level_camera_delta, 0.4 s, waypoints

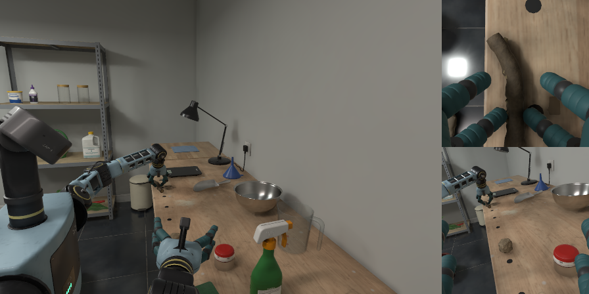R -75 328 529, -4 7 100, 99 15 2, 112, tips 19 -66 131, 19 66 131, -19 66 131, -19 -66 131. L -331 519 1331, -12 89 43, 96 0 28, 42, tips 19 29 131, 19 -29 131, -19 -15 130, -19 15 130. Camera 545, 1 23 97, 100 -2 0

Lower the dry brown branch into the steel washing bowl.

R500500500 L508463496500501499501t500500499i500500500m500514494r500486495
